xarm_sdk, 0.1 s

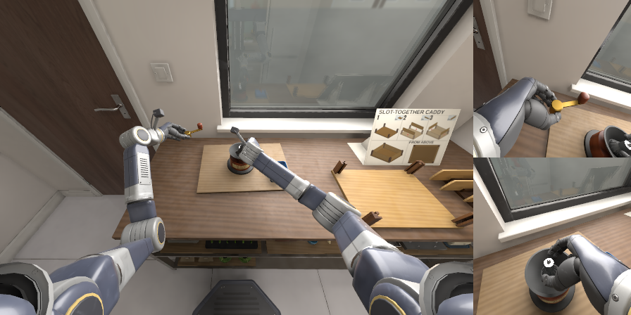R 686 -25 136, 45 45 -77, 74 -67 4, 42, tips 15 18 124, 24 75 126, 7 75 125, -10 40 66, -22 39 59. L 692 231 219, 36 -68 -64, -88 -47 0, 20, tips 16 -28 125, 21 -64 126, 5 -62 125, -12 -57 122, -28 -59 109. Base. Head 0 46. Camera 116 1 667, 69 0 -72, 0 -100 0
right.set_servo_cartesian([686.4, -24.8, 135.9, 177.3, -39.3, 49.6])
right.set_gripper_position(372)
right.move_thumb(15.0, 18.1, 124.3)
right.move_index(24.0, 74.8, 125.6)
right.move_middle(6.7, 75.5, 124.9)
right.move_ring(-10.2, 40.5, 66.3)
right.move_little(-21.8, 39.0, 59.3)
left.set_servo_cartesian([692.2, 230.9, 218.6, 179.7, -50.0, -62.0])
left.set_gripper_position(176)
left.move_thumb(15.7, -28.1, 124.6)
left.move_index(21.4, -63.9, 126.0)
left.move_middle(4.6, -62.2, 125.2)
left.move_ring(-12.2, -57.3, 122.0)
left.move_little(-27.5, -58.9, 109.4)
base.move(0.0, 0.0, 0.0)
head.move(-0.1, 45.9)

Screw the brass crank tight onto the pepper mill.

right.set_servo_cartesian([680.6, -31.6, 156.0, 177.3, -39.3, 49.8])
right.set_gripper_position(368)
right.move_thumb(15.1, 18.1, 124.3)
right.move_index(23.9, 75.7, 125.5)
right.move_middle(6.6, 76.3, 124.7)
right.move_ring(-10.3, 40.7, 66.1)
right.move_little(-21.5, 38.9, 59.3)
left.set_servo_cartesian([691.9, 229.8, 218.8, 179.7, -50.1, -62.0])
left.set_gripper_position(46)
left.move_thumb(18.4, -50.0, 117.6)
left.move_index(20.3, -47.8, 120.4)
left.move_middle(4.8, -56.4, 123.2)
left.move_ring(-12.2, -57.8, 121.9)
left.move_little(-27.5, -58.8, 109.4)
